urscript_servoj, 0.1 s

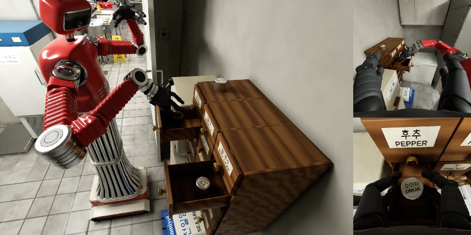R joints 67 79 -55 136 -125 73 -32, 498 -339 1375, 76 0 -65, 0 -100 0, 40, tips 18 -28 147, 18 28 147, -18 29 147, -18 -29 147. L joints 70 31 -6 134 -77 78 -71, 298 64 1652, 19 -97 -18, -98 -18 -4, 126, tips 18 74 147, 18 -74 147, -18 -74 147, -18 74 147. Torso joints 710. Camera 365 -950 1848, 14 75 -64, 99 -16 3
servoj([1.1742, 1.3837, -0.9664, 2.3658, -2.1903, 1.2730, -0.5587]) # right
rq_move(175) # right
set_thumb([0.018, -0.028, 0.147]) # right
set_index([0.018, 0.028, 0.147]) # right
set_middle([-0.018, 0.029, 0.147]) # right
set_ring([-0.018, -0.029, 0.147]) # right
servoj([1.2169, 0.5422, -0.1100, 2.3431, -1.3526, 1.3647, -1.2412]) # left
rq_move(0) # left
set_thumb([0.018, 0.074, 0.147]) # left
set_index([0.018, -0.074, 0.147]) # left
set_middle([-0.018, -0.074, 0.147]) # left
set_ring([-0.018, 0.074, 0.147]) # left
set_torso([0.710])

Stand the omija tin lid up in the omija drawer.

servoj([1.1571, 1.3752, -1.0773, 2.3409, -2.3002, 1.1938, -0.5182]) # right
rq_move(173) # right
set_middle([-0.018, 0.018, 0.145]) # right
set_ring([-0.018, -0.018, 0.145]) # right
servoj([1.2140, 0.5425, -0.1090, 2.3441, -1.3528, 1.3643, -1.2426]) # left
